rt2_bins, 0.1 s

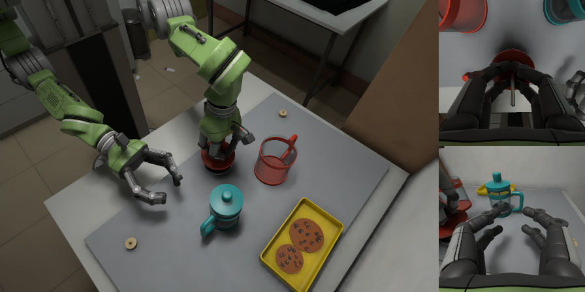R 579 -150 86, 95 20 -24, 20 -98 0, 36, tips 18 -26 147, 18 26 147, -18 26 147, -18 -26 147. L 583 7 78, 1 0 -100, -6 -100 0, 0, tips 18 4 146, 18 -8 146, -18 -6 146, -18 6 146. Base. Camera 825 -265 600, -39 44 -81, 71 70 4

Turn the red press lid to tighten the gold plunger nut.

0 128 128 128 128 128 128 182 128 128 128 128 128 128 128 128 128 128 128 128 128 128 127 128 128 99 255 128 124 126 128 133 124 128 134 124 128 123 124 128 128 128
